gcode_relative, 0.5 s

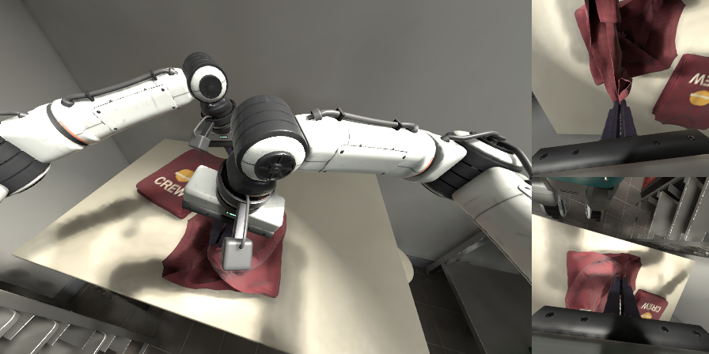R 331 94 236, 12 37 -92, 14 91 38, 4. L 541 61 236, 24 -15 -96, 18 98 -11, 4. Base. Head 0 42. Camera 154 0 559, 74 0 -67, 0 -100 0

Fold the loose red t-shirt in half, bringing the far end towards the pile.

T1 G91 G1 X3.4 Y50.9 Z-42.3 A2.1 B-0.3 C-0.1 S0.0
T2 G91 G1 X3.4 Y50.6 Z-42.6 A1.0 B2.1 C-0.1 S5.4
